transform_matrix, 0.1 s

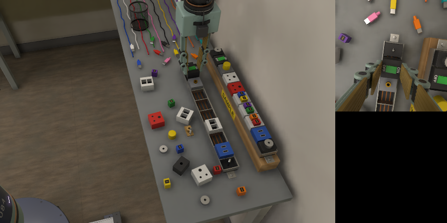R 826 294 71, 0 0 -100, 100 0 0, 43. Base. Camera 532 -459 817, 16 60 -78, 97 -25 1
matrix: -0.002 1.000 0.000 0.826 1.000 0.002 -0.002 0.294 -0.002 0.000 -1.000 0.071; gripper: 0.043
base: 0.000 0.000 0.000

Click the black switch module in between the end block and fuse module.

matrix: -0.002 1.000 0.002 0.826 1.000 0.002 -0.002 0.294 -0.002 0.002 -1.000 0.055; gripper: 0.033
